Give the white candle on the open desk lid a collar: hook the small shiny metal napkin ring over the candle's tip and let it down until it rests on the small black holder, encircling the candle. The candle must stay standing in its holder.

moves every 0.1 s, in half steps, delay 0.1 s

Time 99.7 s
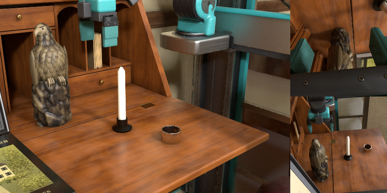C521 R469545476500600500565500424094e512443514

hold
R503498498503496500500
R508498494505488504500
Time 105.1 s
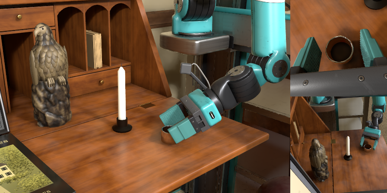C521 R512586432415550482479500598066e565494459

hold
R500498500500500500470
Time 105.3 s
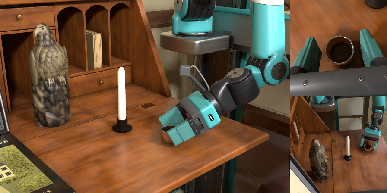C521 R511587432415550482479500598066e565495458

hold
hold
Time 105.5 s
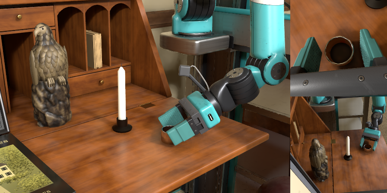C521 R511587432415550482479500598056e565495458

hold
R500500500
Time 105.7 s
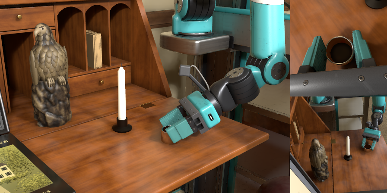C521 R511587432415550482479500598045e565495458

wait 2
R500486500
R500468500
R498446501499498498500
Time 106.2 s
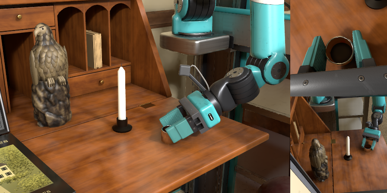C521 R511586432415550482479500598045e565494459

R497428502
R495410504
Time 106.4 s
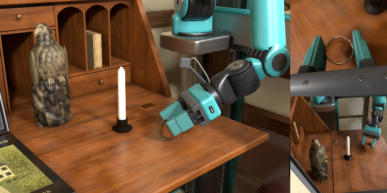C521 R511581432416550482479500598045e564489461

R491400504
R483400507501500502500
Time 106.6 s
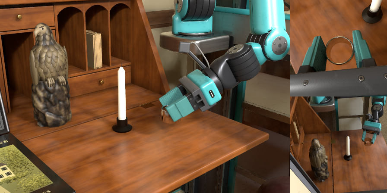C521 R511571432416551481478501598045e563480465

R477402512501498502500
R462408520
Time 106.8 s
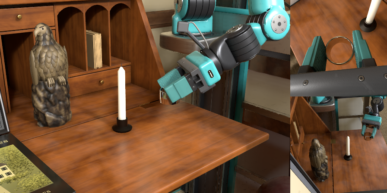C521 R509561433416551481478500598045e560471470

R446418527498498501500
R429442534
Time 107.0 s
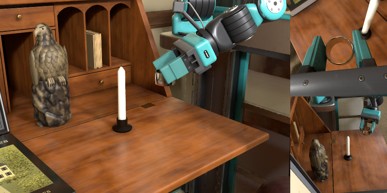C521 R504549436416550480477500597045e553460479

R419462541500498500500
R422482539
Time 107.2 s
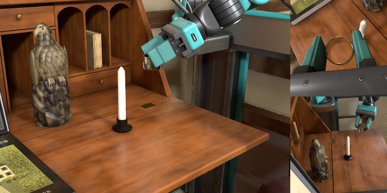C521 R498544439416550480477501597045e550457481

R431492535
R452500525
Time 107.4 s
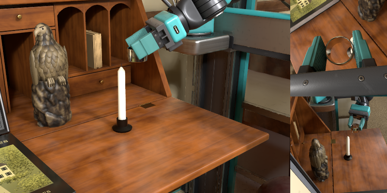C521 R490542443416550479476500597045e544454484

R468500518
R484500509
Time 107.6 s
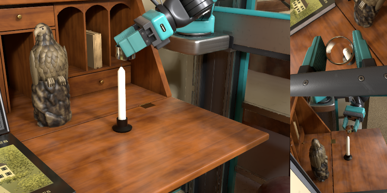C521 R483542446416550479476500597045e540453485

hold
hold
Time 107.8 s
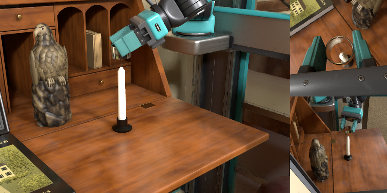C521 R482542447416550479476500597045e539453485

R502518499
R502536499
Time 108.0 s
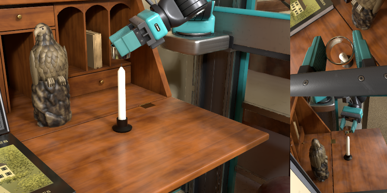C521 R482542447416550479476500597045e539454484

R502556499
R503570500500498500500
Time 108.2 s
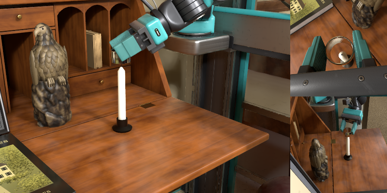C521 R482546447416550479476500597045e540456482

R502582499
R500588500
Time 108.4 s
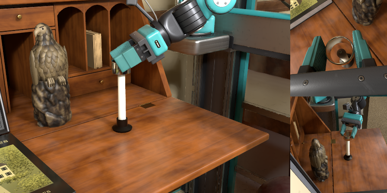C521 R482553447416550479476500597045e540461475

R500592500
R500590500
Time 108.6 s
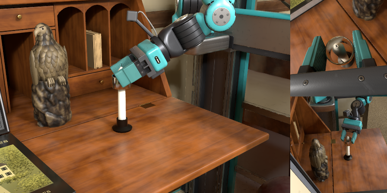C521 R482562447416550479475500597045e540469468

R500580500
R500572500500500500500
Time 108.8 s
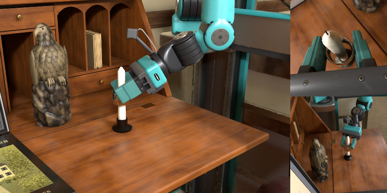C521 R482574447416550479475500597045e541483459

R501554502
R501538502
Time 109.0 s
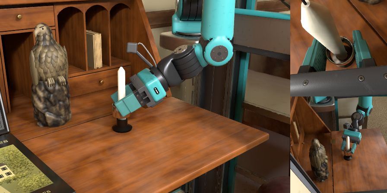C521 R482580447416550479475500597045e541486457

R500522500
R502514499
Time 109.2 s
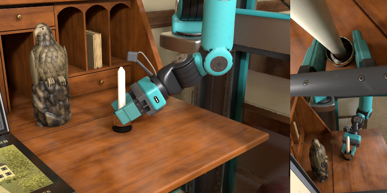C521 R482585447416550479475500597045e541492455

hold
R500502500
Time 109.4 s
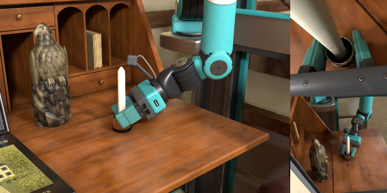C521 R482585447416550479476500597045e541493455

hold
hold
R500502500500500500519
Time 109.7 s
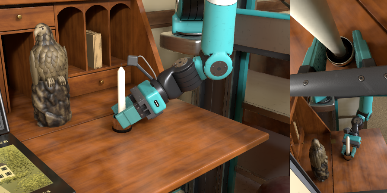C521 R482586447416550479475500597045e541493455

hold
hold
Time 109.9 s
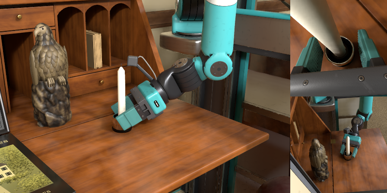C521 R482586447416550479475500597064e541493454

hold
R510494503500500500508
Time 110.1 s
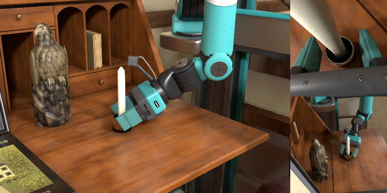C521 R482586447416550479475500597064e541493454

R526484506
R545468512
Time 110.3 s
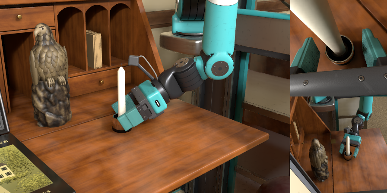C521 R484585447416550479475500597072e542493455

R558454515
R566442516
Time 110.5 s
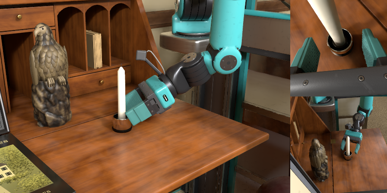C521 R491580449416550478475500597072e550487458

R566434516
R556436516
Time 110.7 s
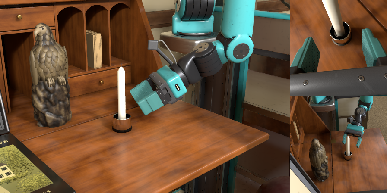C521 R498573451416550478475500597072e557480463

R541446512
R527462507
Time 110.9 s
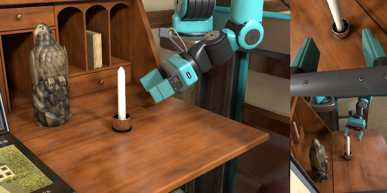C521 R502568452416550478475500597072e559476466

R512482503
hold
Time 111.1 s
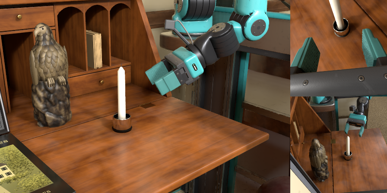C521 R504565452416550478475500597072e561472470

hold
hold
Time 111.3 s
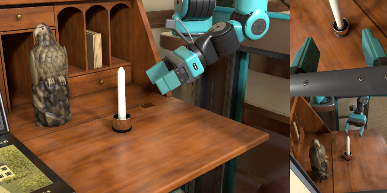C521 R504565452416550479475500597072e561471470

hold
hold
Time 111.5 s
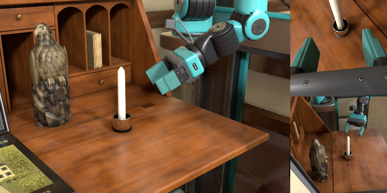C521 R504565452416550479475500597072e561471470

hold
hold
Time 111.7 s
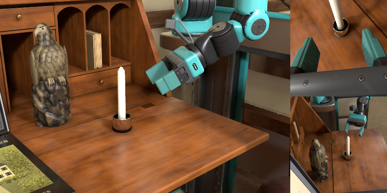C521 R504565452416550479475500597072e561471470

hold
hold
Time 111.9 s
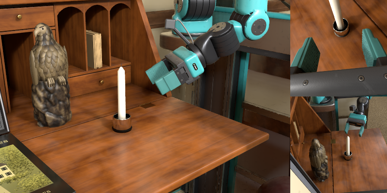C521 R504565452416550479475500597072e561471470

done
